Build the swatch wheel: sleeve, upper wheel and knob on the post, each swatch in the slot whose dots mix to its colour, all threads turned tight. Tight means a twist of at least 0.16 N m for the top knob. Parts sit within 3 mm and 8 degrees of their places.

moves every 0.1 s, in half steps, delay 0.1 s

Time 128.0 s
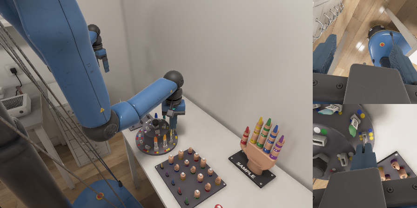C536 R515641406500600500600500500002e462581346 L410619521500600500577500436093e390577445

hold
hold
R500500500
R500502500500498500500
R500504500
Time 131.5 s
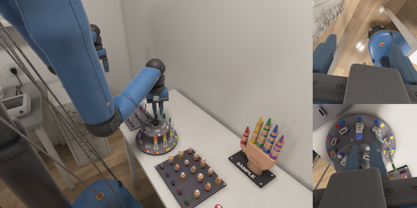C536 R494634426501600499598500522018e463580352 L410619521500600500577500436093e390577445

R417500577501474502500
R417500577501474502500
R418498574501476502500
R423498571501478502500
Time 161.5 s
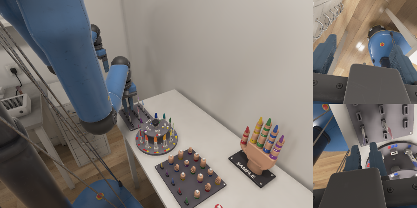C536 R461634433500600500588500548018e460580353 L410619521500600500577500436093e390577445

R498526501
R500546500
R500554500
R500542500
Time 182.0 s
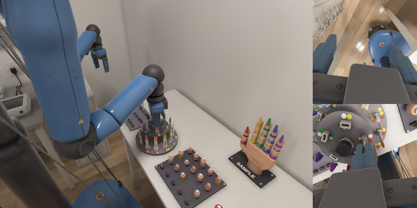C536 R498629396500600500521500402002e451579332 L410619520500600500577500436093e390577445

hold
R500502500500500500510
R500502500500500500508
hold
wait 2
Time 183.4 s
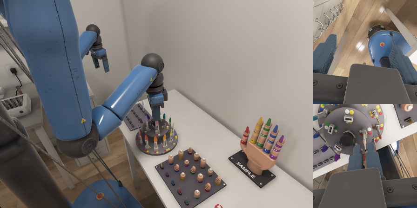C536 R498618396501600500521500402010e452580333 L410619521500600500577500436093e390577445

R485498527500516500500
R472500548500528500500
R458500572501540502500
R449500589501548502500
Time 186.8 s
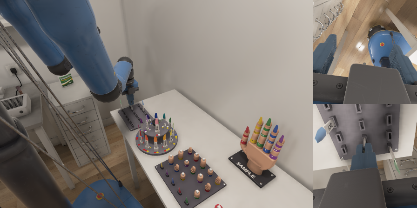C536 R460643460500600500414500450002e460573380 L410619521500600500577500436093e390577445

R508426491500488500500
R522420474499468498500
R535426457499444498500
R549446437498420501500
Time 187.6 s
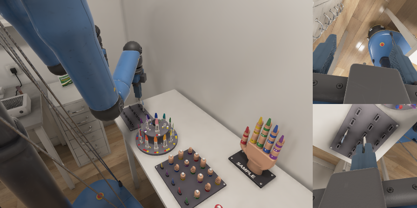C536 R478622438500600501493501400002e463579361 L410619520500600500577500436093e390577445

R560500427499404498500
R559502430500404500500
R558504428499404498500
R560506427499406498500
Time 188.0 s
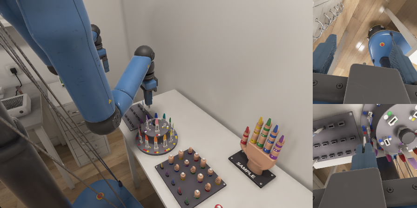C536 R491622423500600501562501421002e462580350 L410619521500600500577500436093e390577445

R559508430499408498500
R555508434499414498500
R546508444499426498500
R535506460499444498500
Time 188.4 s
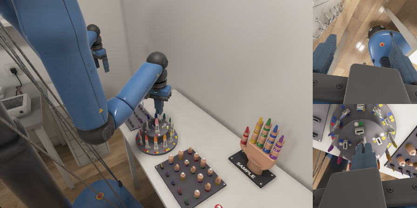C536 R503624408500600501596500474002e459581343 L410619520500600500577500436093e390577445

R519504477499466498500
R510502490500484500500
hold
hold
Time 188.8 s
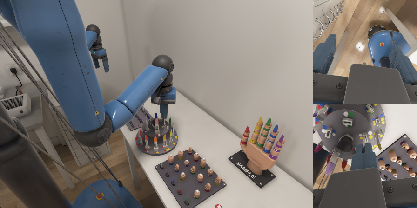C536 R506624405500600500599500490002e459581342 L410619521500600500577500436093e390577445

hold
R499500498
R499502498500502500500
R499506498
R499508498
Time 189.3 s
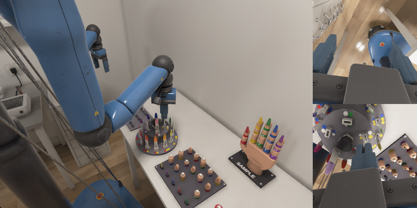C536 R506625405500600500599500489002e458581342 L410619520500600500577500436093e390577445

R500508500
R500510500
R500510500
R499510498
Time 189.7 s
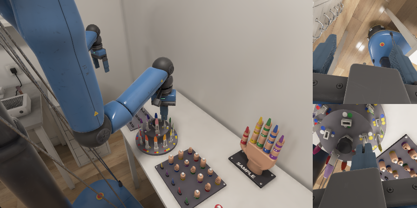C536 R506627405500600500599500489002e458581342 L410619521500600500577500436093e390577445

R500510500
R500508500
R500506500
hold
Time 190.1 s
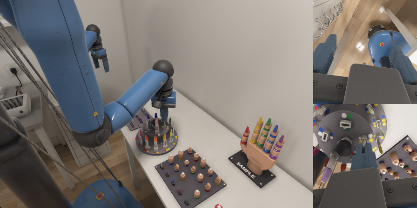C536 R506629405500600500599500489002e458581341 L410619521500600500577500436093e390577445

hold
hold
hold
R500502500500500500510
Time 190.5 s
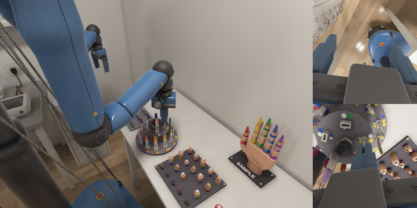C536 R506629405500600500599500489002e458581341 L410619521500600500577500436093e390577445

R500502500500500500508
hold
hold
R500494500
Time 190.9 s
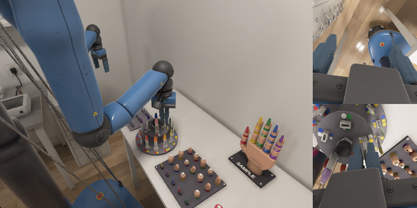C536 R506630405500600500599500489012e458581341 L410619520500600500577500436093e390577445

R499478498
R500458500
R500438500
R498436501
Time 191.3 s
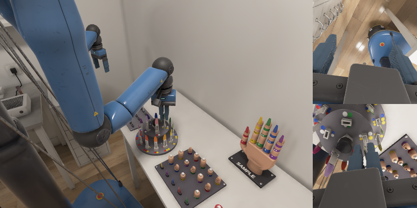C536 R506623405500600501599500489010e459581342 L410619520500600500577500436093e390577445

R498460504
R493482516498496501508
R481494536498488501500
R468498557500480500500
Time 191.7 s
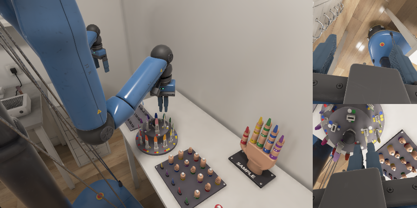C536 R504615407500600500600500491010e461581346 L410619520500600500577500436093e390577445

R457500578500472500500
R449500591500466500500
R444502596500464500500
R445510598501466502500
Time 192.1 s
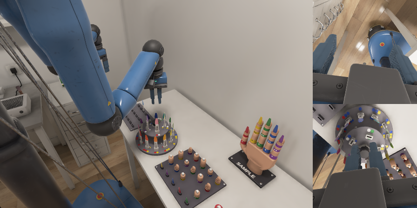C536 R494615425500600499599500514018e465579357 L410619520500600500577500436093e390577445

R447524597501466502500
R448540594503466501500
R451552588503468501500
R459556574500474500500
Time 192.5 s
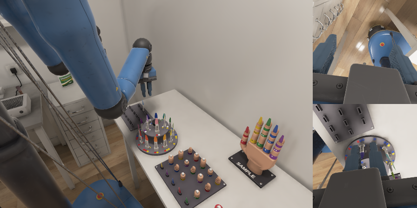C536 R483622446500600500592500539018e465576371 L410619521500600500577500436093e390577445

R471558554500482500500
R482558533503488501500
R494558513
R498558501
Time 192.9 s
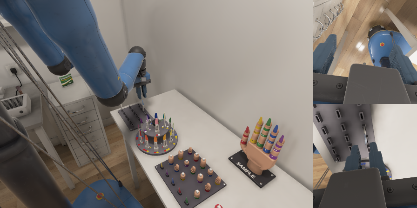C536 R477635456500600499587500550018e465574378 L410619521500600500577500436093e390577445

R501550497
R502540499
R501526502
R500514500
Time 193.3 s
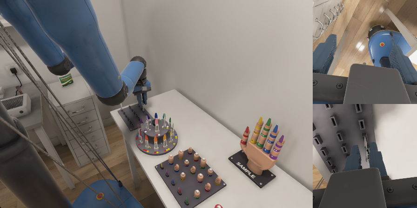C536 R477645456500600500587500550018e465573378 L410619520500600500577500436093e390577445

R500506500
hold
hold
hold
hold
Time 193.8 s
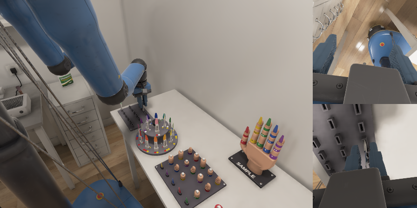C536 R477646456500600500587500550018e465573378 L410619521500600500577500436093e390577445

R500498500500500500482
hold
hold
hold
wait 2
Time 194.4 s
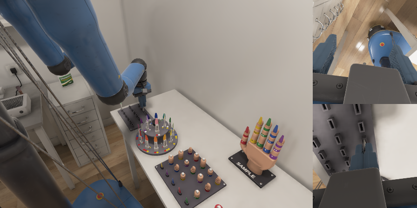C536 R477646456500600500587500550002e465573378 L410619521500600500577500436093e390577445

R500494500
R500480500
R501458497
R501430495500504500500
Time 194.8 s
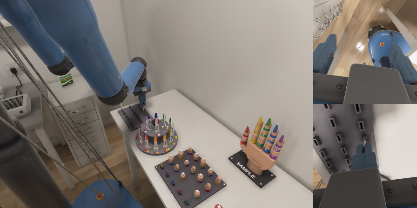C536 R477642456500600500587500550002e465574377 L410619521500600500577500436093e390577445

R503416482500514500500
R508420458498532501500
R516438436498554501500
R524466413498574501500
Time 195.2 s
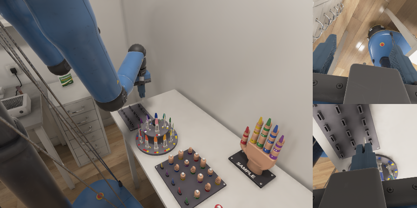C536 R479625448500600501596500528002e464577370 L410619521500600500577500436093e390577445

R528488396498586501500
R529498389497590499500
R527502395499586498500
R524502408499578498500
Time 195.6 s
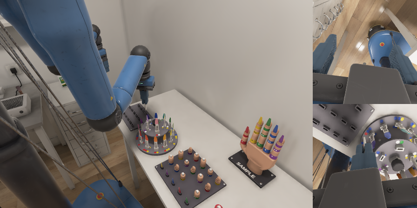C536 R485623425500600501593500464002e462580350 L410619520500600500577500436093e390577445

R518502427498562501500
R513506451498542501500
R507510473499524498500
R503506489499510498500
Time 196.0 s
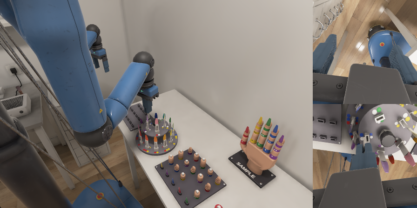C536 R488624413500600500575500434002e458581341 L410619520500600500577500436093e390577445

R501502497
hold
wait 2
R499502498500502500500
R499506498
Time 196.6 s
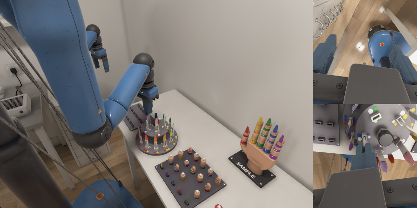C536 R488625413500600500574500433002e458581341 L410619521500600500577500436093e390577445

R499508498500502500500
R500508500
R500508500
R500510500
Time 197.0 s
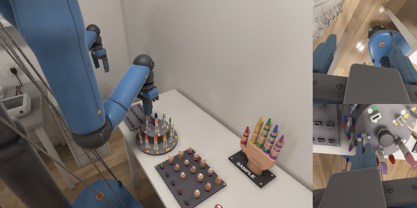C536 R488627413500600500573500432002e458581340 L410619521500600500577500436093e390577445

R500510500
R500508500
R500508500
R500508500
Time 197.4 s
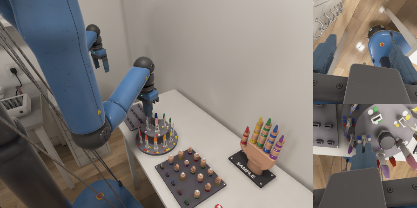C536 R488629413500600500573500432002e458581340 L410619521500600500577500436093e390577445

hold
hold
hold
R500500500
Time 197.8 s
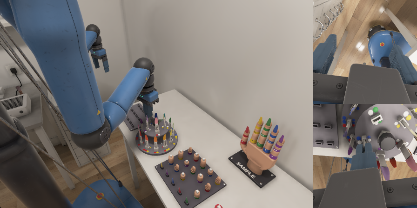C536 R488629413500600500573500432002e458581340 L410619520500600500577500436093e390577445

hold
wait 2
R500500500500500500510
R500500500500500500508
hold
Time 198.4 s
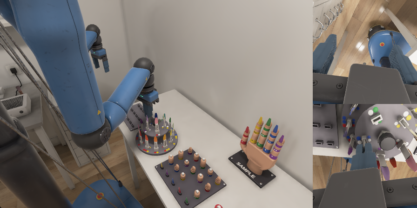C536 R488629413500600500573500432002e458581340 L410619520500600500577500436093e390577445

hold
hold
R500490500
R500474500
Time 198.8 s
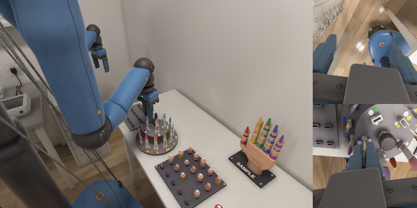C536 R488628413500600500573500432010e458581340 L410619521500600500577500436093e390577445

R500454500
R499436498
R495442503500496500500
R488466511500490500508
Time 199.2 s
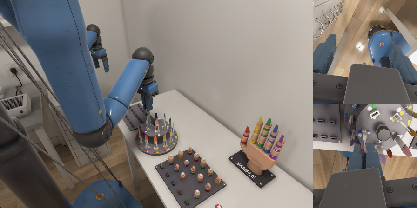C536 R488617413500600500574500433010e459581342 L410619521500600500577500436093e390577445

R474488531500478500500
R455496551500462500500
R439500567498448501500
R432500578498440501500
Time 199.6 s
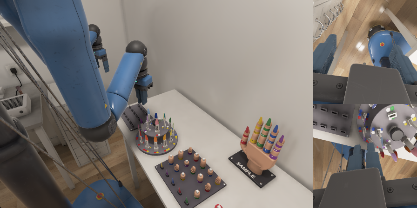C536 R479615423500600500589499455018e461580350 L410619520500600500577500436093e390577445

R426500584501436502500
R425500582501436502500
R425498582501436502500
R426498584501436502500
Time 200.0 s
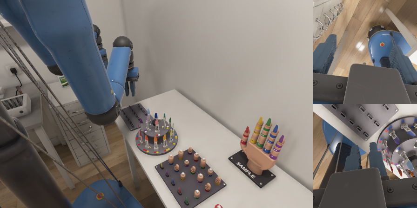C536 R462615442500600499600500502018e460578365 L410619521500600500577500436093e390577445

R428502580501438502500
R433506573503442501500
R448526557503454501500
R465554540500470500500
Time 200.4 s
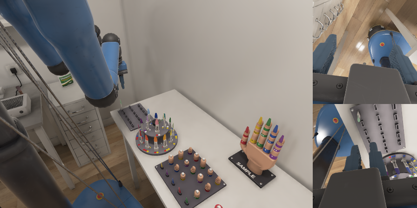C536 R448618457500600500590500543018e456573379 L410619521500600500577500436093e390577445

R481578523500484500500
R495592507501494502500
R502592499
R503582498503500501500
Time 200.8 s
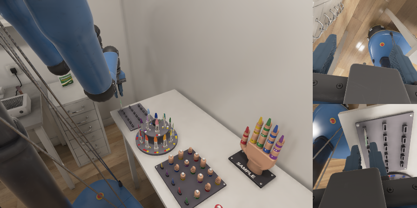C536 R445636460500600499586501550018e455572382 L410619521500600500577500436093e390577445

R502562499
R500538500
R500520500
hold
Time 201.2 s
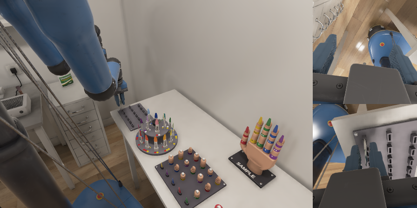C536 R445646460500600500586500550018e455572382 L410619521500600500577500436093e390577445

hold
hold
hold
R499500498500500500482
hold
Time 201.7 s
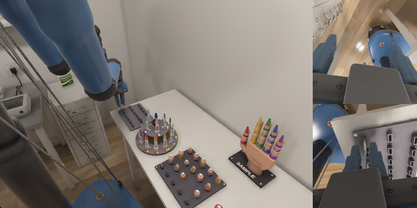C536 R446646460500600500586500550018e455572382 L410619521500600500577500436093e390577445

hold
hold
hold
hold
R500496500
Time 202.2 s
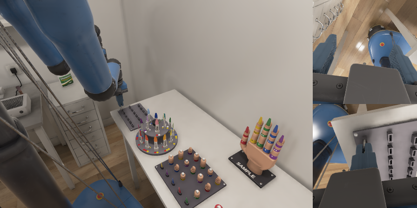C536 R445646460500600500586500550002e455572382 L410619521500600500577500436093e390577445

R500484500
R502468499500502500500
R505444497500506500500
R511426491500514500500
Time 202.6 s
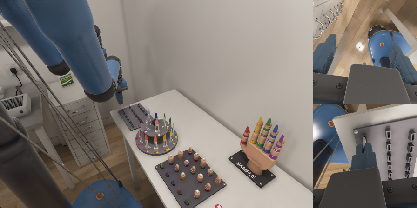C536 R446639460500600500587500549002e455573380 L410619521500600500577500436093e390577445

R527422478500534500500
R543430462497558499500
R561452449498580501500
R574474440498596501500
